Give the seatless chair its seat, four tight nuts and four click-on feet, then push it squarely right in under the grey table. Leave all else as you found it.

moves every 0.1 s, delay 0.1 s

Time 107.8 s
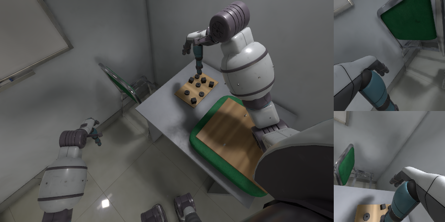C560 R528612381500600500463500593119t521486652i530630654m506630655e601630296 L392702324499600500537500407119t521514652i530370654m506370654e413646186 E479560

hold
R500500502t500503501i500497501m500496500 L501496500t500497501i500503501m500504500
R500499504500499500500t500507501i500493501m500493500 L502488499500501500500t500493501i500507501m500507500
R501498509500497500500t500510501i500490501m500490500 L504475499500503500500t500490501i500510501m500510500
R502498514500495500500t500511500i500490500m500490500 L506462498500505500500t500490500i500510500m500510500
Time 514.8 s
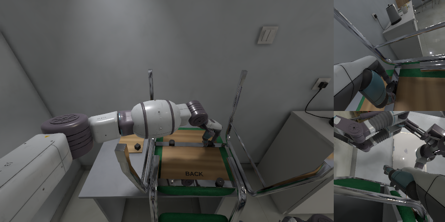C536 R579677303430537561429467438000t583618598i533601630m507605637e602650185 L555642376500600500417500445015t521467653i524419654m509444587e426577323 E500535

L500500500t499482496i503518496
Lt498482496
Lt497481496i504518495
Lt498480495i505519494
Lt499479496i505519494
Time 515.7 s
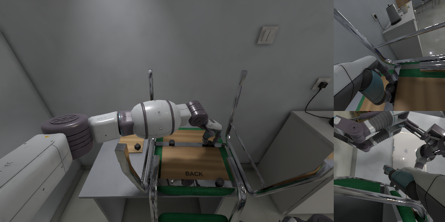C536 R579677303430537561429467438000t583618598i533601630m507605637e602650185 L555642376500600500417500444005t508460653i536425655m509444587e426577323 E500535

Lt497498501i503501500
Lt496501501i505498500
Lt498503500i504497500
Lt503506499i497494499
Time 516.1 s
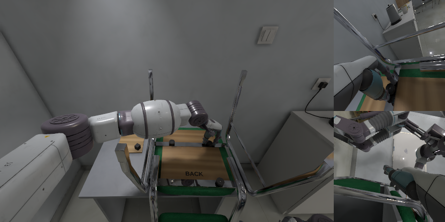C536 R579677303430537561429467438000t583618598i533601630m507605637e602650185 L555642376500600500417500444002t503458654i541427655m509444587e426577323 E500535

Lt511510500i489491500
Lt516510500i484491500
Lt515505500i487496500
Lt510497499i493504499
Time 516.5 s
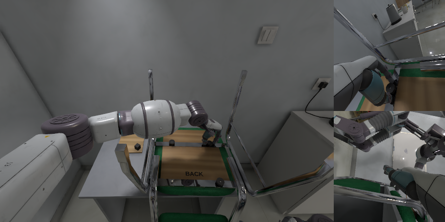C536 R579677303430537561429467438000t583618598i533601630m507605637e602650185 L555642376500600500417500445015t513467654i532418655m509444587e426577323 E500535

Lt505487497i498513497
Lt503482496i501517496
Lt498483496i502517496
Lt498483496i503517496
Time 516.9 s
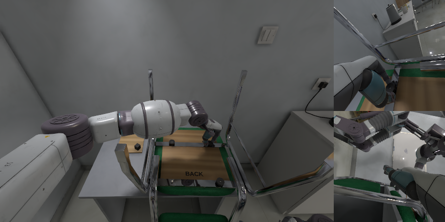C536 R579677303430537561429467438000t583618598i533601630m507605637e602650185 L555642376500600500417500445013t521465653i524421654m509444587e426577323 E500535

Lt497482496i504517495
Lt498481496i505517495
Lt498480496i505518495
Lt499479497i504518495
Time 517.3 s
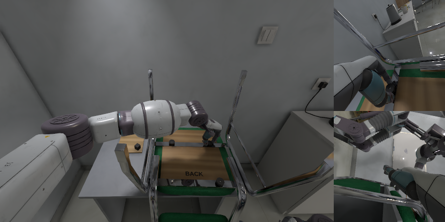C536 R579677303430537561429467438000t583618598i533601630m507605637e602650185 L555642376500600500417500444011t516464653i528422655m509444587e426577323 E500535

Lt500479497i502519495
Lt502479497i500519495
Lt504480497i498518495
Lt497497500i503503500
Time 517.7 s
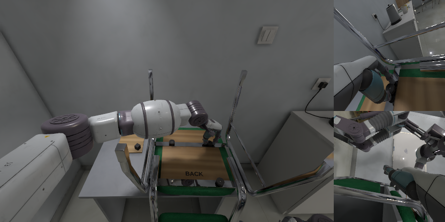C536 R579677303430537561429467438000t583618598i533601630m507605637e602650185 L555642376500600500417500444004t507459654i537426655m509444587e426577323 E500535

Lt496500499i505500499
Lt496501499i504498499
Lt500504500i499495500
Lt508508500i492491500
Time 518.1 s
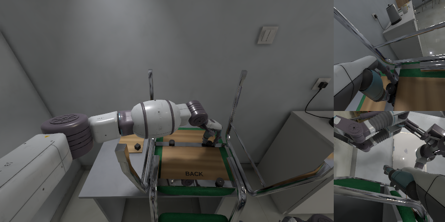C536 R579677303430537561429467438000t583618598i533601630m507605637e602650185 L554642376500600500417500444002t503458653i542427655m509444587e426577323 E500535

Lt515510500i486491500
Lt517508500i485493500
Lt511501500i490500500
Lt506491498i496510498
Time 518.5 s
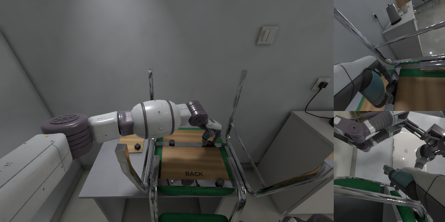C536 R579677303430537561429467438000t583618598i533601630m507605637e602650185 L555642376500600500417500445017t516468653i529417655m509444587e426577323 E500535

Lt503483497i500517496
Lt499482496i502518495
hold
Lt498483496i504517495
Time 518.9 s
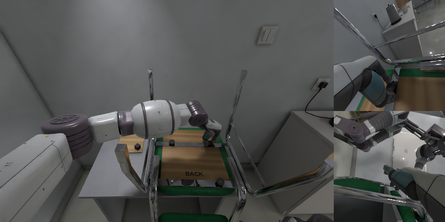C536 R579677303430537561429467438000t583618598i533601630m507605637e602650185 L555642376500600500417500445012t521465653i524421654m509444587e426577323 E500535

Lt498482496i505517495
Lt497481496i505518495
Lt498480496i505519495
Lt499479497
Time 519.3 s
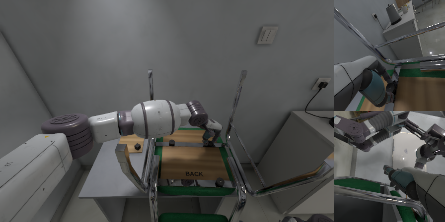C536 R579677303430537561429467438000t583618598i533601630m507605637e602650185 L555642376500600500417500444011t516464653i529421655m509444587e426577323 E500535

Lt501478497i502520495
Lt503479497
Lt496495499i504505499
Lt495498499i503502499
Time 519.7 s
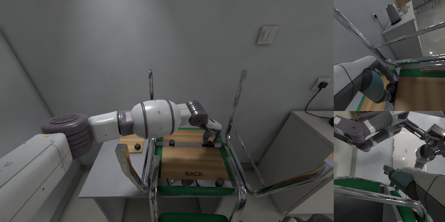C536 R579677303430537561429467438000t583618598i533601630m507605637e602650185 L554642376500600500417500444004t507459654i539426655m509444587e426577323 E500535

Lt495500499i504500499
Lt498502500i501497500
Lt505507500i495493500
Lt513510500i488491500
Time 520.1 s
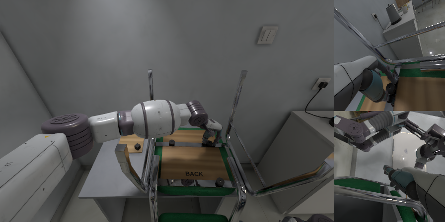C536 R579677303430537561429467438000t583618598i533601630m507605637e602650185 L555642376500600500417500444002t502458653i543427654m509444587e426577323 E500535

Lt517509500i484492500
Lt513504500i487497500
Lt508495499i494506499
Lt504486497i499514497
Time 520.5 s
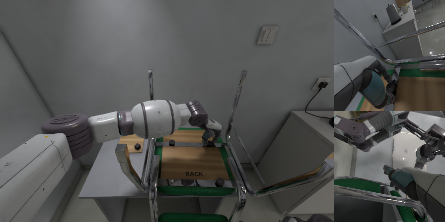C536 R579677303430537561429467438000t583618598i533601630m507605637e602650185 L555642376500600500417500445018t519468653i526417655m509444587e426577323 E500535

Lt503482496i502517496
Lt498483496i502517495
Lt498483496i503517495
Lt498482496i504517495
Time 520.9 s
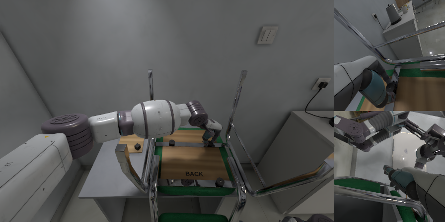C536 R579677303430537561429467438000t583618598i533601630m507605637e602650185 L555642376500600500417500445012t520465653i524420655m509444587e426577323 E500535

Lt497481496i505518495
Lt497480497i505519495
Lt497479497i504519495
Lt498478496i502520494
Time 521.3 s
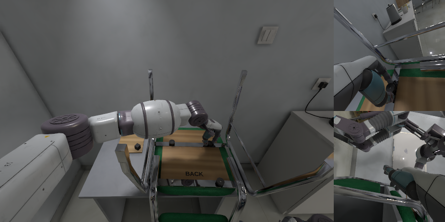C536 R579677303430537561429467438000t583618598i533601630m507605637e602650185 L555642376500600500417500444011t516464654i530421655m509444587e426577323 E500535

Lt499478496i500520494
Lt500478496i498520494
Lt492495499i504504500
Lt490497498i505501499
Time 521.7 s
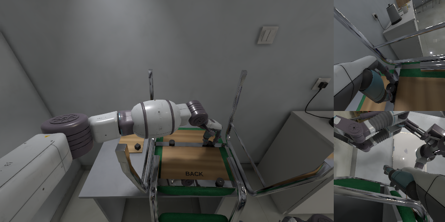C536 R579677303430537561429467438000t583618598i533601630m507605637e602650185 L554641377500600500417500444006t511461655i538426655m509444587e426577323 E500535

Lt492499498i503499499
Lt500504499i498495499
Lt510509500i491491500
Lt516510500i485491500
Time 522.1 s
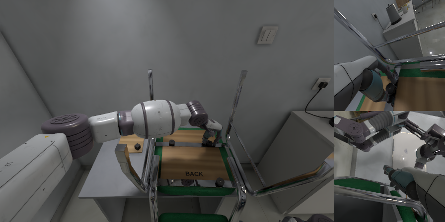C536 R579677303430537561429467438000t583618598i533601630m507605637e602650185 L555642376500600500417500444004t502459653i542425654m509444587e426577323 E500535

Lt516507500i485494500
Lt510499500i491502500
Lt505489498i497511498
Lt503482497i501517497
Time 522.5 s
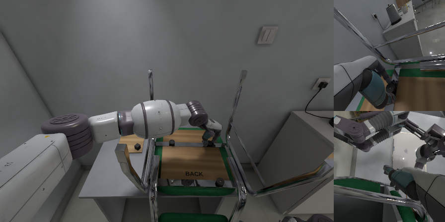C536 R579677303430537561429467438000t583618598i533601630m507605637e602650185 L555642376500600500417500445017t520468653i525417654m509444587e426577323 E500535

Lt499482496i503518496
Lt498483496
Lt498482496i504517495
Lt497481496i504518495
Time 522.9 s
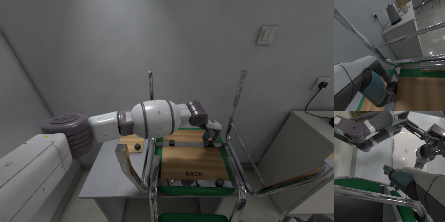C536 R579677303430537561429467438000t583618598i533601630m507605637e602650185 L555642377500600500417500444013t521465653i525421655m509444587e426577323 E500535

Lt496480495i505518494
Lt495479495i505519494
Lt495478496i504520494
Lt495477496i501521494
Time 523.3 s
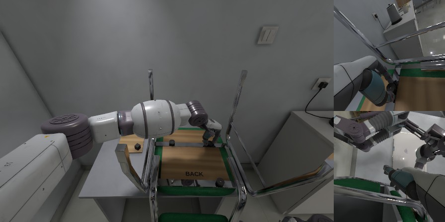C536 R579677303430537561429467438000t583618598i533601630m507605637e602650185 L554642377500600500417500444011t518464654i533421655m509444587e426577323 E500535

Lt496477496i499521494
Lt499482497i498517495
Lt497488498i500508498
Lt490495498i503500500
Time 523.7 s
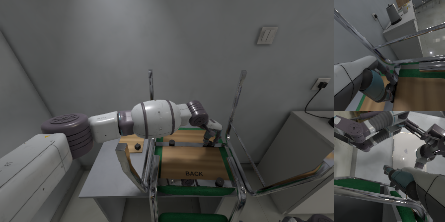C536 R579677303430537561429467438000t583618598i533601630m507605637e602650186 L555641376500600500417500444005t513462655i539429654m509444587e426577323 E500535

Lt488497498i504497500
Lt494500498i500494500
Lt506506499i493490500
Lt515509499i486490500
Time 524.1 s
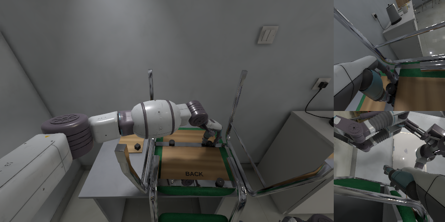C536 R579677303430537561429467438000t583618598i533601630m507605637e602650185 L555642376500600500417500444006t503461654i541425654m509444587e426577323 E500535

Lt516508500i484493500
Lt498498500i502502500m500500501
Lt500499501i499500501m500501504
Lt505501500i496498500m500501505
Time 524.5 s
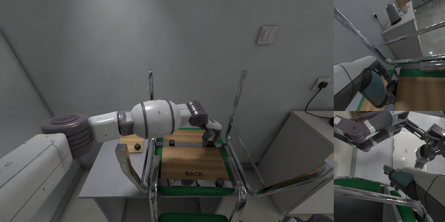C536 R579677303430537561429467438000t583618598i533601630m507605637e602650185 L555642376500600500417500445015t514467654i531418655m509444588e426577323 E500535

Lt508503499
Lt508503499
Lt502501500i497500500
Lt500502500i498499500
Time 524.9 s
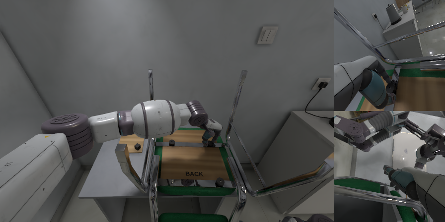C536 R579677303430537561429467438000t583618598i533601630m507605637e602650185 L555642376500600500417500445019t522469653i524415655m509445593e426577323 E500535

L500498500t499501500
hold
L501500500
L501504499
L500505499
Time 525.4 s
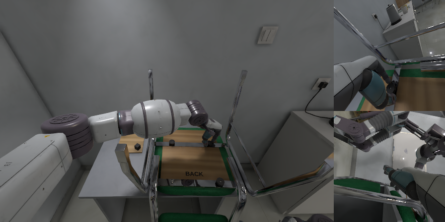C536 R579677303430537561429467438000t583618598i533601630m507605637e602650185 L555641376500600500417500445020t522470653i523414655m509445593e426577323 E500535

L499504500
L500500500
hold
hold
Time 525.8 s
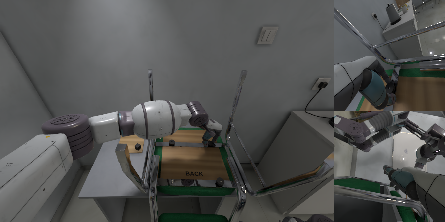C536 R579677303430537561429467438000t583618598i533601630m507605637e602650185 L555642376500600500417500445020t522470653i523414655m509445593e426578323 E500535

hold
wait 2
L499500502
Lt500499500i500502500
Lt500495500i501505500
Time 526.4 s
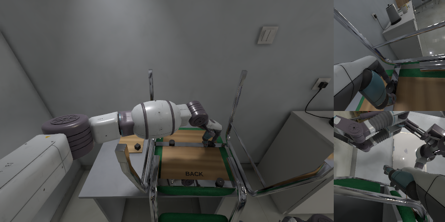C536 R579677303430537561429467438000t583618598i533601630m507605637e602650185 L555642376500600500417500445020t522470653i523414655m509445593e426578323 E500535

hold
Lt500496500i501505500
Lt500501500i500505500
Lt500493498i500507498
Lt502478494i503521493m500500497
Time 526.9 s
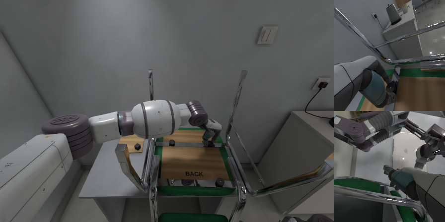C536 R579677303430537561429467438000t583618598i533601630m507605637e602650185 L555642377500600500417500445015t522467653i524419655m509445593e426577323 E500535

Lt504464487i506533486m500501496
L500500500t504461485i507537484
L501500500t504461485i507538483m500500496
Lm500500496
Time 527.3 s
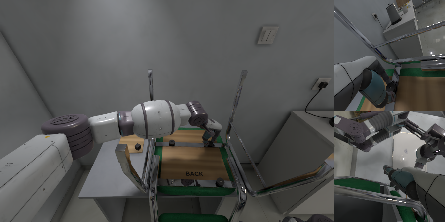C536 R579677303430537561429467438000t583618598i533601630m507605637e602650185 L554642377500600500417500444011t522464653i523421655m509446589e426578323 E500535

Lm500500496
Lm500500496
L501500500500501500500
L501500500500507500500m500500496
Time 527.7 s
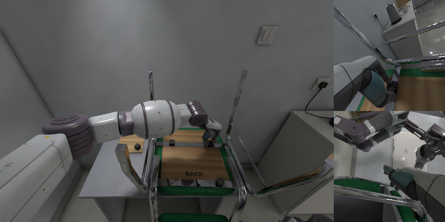C536 R579677303430537561429467438000t583618598i533601630m507605637e602650185 L555642377500600500417500444011t522464653i523421655m509446583e426578323 E500535

L501500500500512499500
L501500501500515499500m500499497
L501500500499516500500
L502500500499517500500t499462485
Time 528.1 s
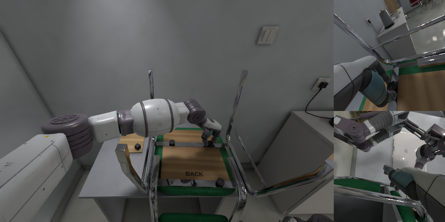C536 R579677303430537561429467438000t583618598i533601630m507605637e602650185 L554642377500600501409501458011t527464653i523420655m509445580e426577323 E500535

L502500499499517500500
L502500498499513500500t494463484e506500501
L502500498499509500500
L500500500500500500500t490464485i508539482
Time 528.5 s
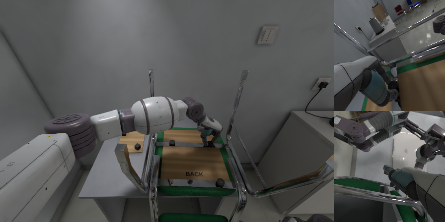C536 R579677303430537561429467438000t583618598i533601630m507605637e602650185 L554642378501600501403501475010t532463653i523420655m509445579e428577323 E500535

hold
hold
Lt489464485i507540482
L501500500
hold
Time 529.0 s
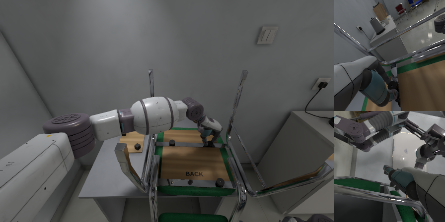C536 R579677303430537561429467438000t583618598i533601630m507605637e602650185 L554642378501600502404501472010t531463653i523420655m509445579e427577323 E500535

L501500500499504500500t488464485i508540481
L501500500499506500500
L502500500499508500500
L502499500499509500500t487464485i508541481
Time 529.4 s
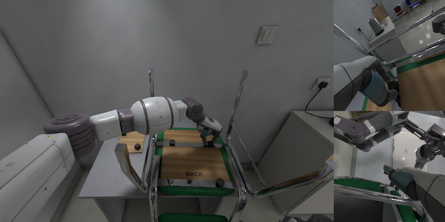C536 R579677303430537561429467438000t583618598i533601630m507605637e602650185 L554642378501600502403501475010t531463653i523420655m509445579e427577323 E500535

L500500500500499500500
Lt486464485
hold
Lt486465485
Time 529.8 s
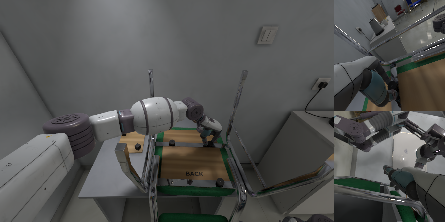C536 R579677303430537561429467438000t583618598i533601630m507605637e602650185 L554642378501600503403502474010t529463653i523420655m509445579e427577323 E500535

hold
L500500500500500500500
hold
Lt485465484i507542480
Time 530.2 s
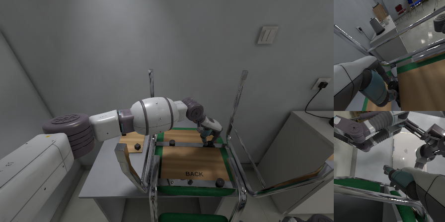C536 R579677303430537561429467438000t583618598i533601630m507605637e602650185 L554642378501600503404502472010t528463653i523420655m509445579e427577323 E500535

hold
Lt490471489i506534486
Lt494489497i502514496
Lt501500500i499500500
Li497498500
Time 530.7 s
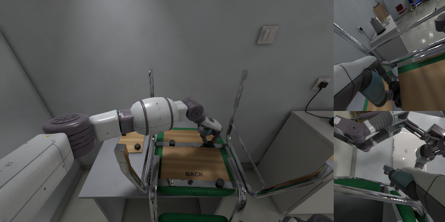C536 R579677303430537561429467438000t583618598i533601630m507605637e602650185 L554642378501600503404502472006t518459651i525421655m509445579e427577323 E500535

Lt509504501i498497500
Lt505502500
L500501500t503503500i500498500
Lt501507500i500494499m500501503
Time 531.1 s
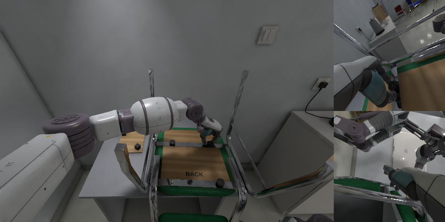C536 R579677303430537561429467438000t583618598i533601630m507605637e602650185 L554642378501600503403502474013t527465653i523417655m509445579e427577323 E500535

Lt497508500i499494499m500500507
Lt495508501i499497500m500502509
L500500500t494507500i500499500m500500509
L499495501499501500500t495507500i500498500
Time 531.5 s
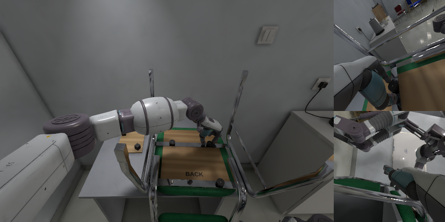C536 R579677303430537561429467438000t583618598i533601630m507605637e602650185 L554642378501600503403501474023t524472653i522412655m509446587e427577323 E500535

L497488502t496506500m500500503
L489478505499497500500t499500500m499500502
L478474507499494500500t501497500
L466473507498492500500e469483498
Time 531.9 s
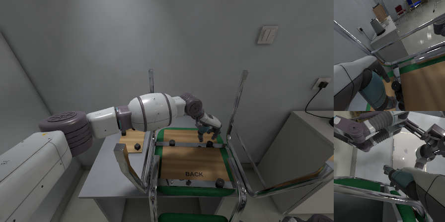C536 R579677303430537561429467438000t583618598i533601630m507605637e602650185 L551636379500600501404501472029t520477653i522410654m508446592e425575323 E500535

L457476504498492500500e462483495
L452478498498494500500e456486491
L450478493499497500500t500499500e454488487
L450479489e454489485
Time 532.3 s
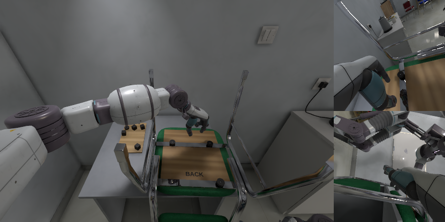C536 R579677303430537561429467438000t583618598i533601630m507605637e602650185 L533626379501600500407501463027t521475653i522410654m508446592e410569321 E500535

L450478488e454488483
L450480487499500501500e456489481
L450478488e457488479
L450478488e458488477
